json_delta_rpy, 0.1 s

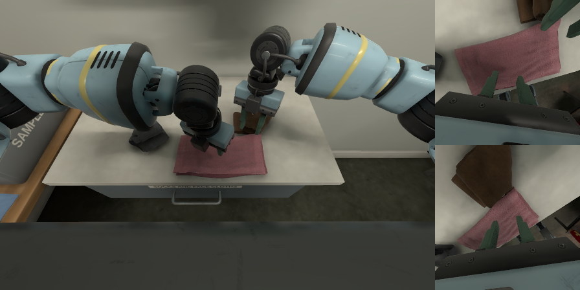R 499 -98 868, -19 5 -98, -49 -87 5, 38. L 433 12 862, 13 -10 -99, -49 -87 2, 39. Base. Head 0 58. Camera 198 0 1250, 53 0 -85, 0 -100 0

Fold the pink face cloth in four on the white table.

{"right": {"position": {"x": -0.8, "y": 2.6, "z": -2.6}, "rotation": {"roll": 1.6, "pitch": -0.1, "yaw": 3.1}}, "left": {"position": {"x": -3.7, "y": -8.9, "z": -2.1}, "rotation": {"roll": 0.8, "pitch": -1.0, "yaw": 3.7}}}
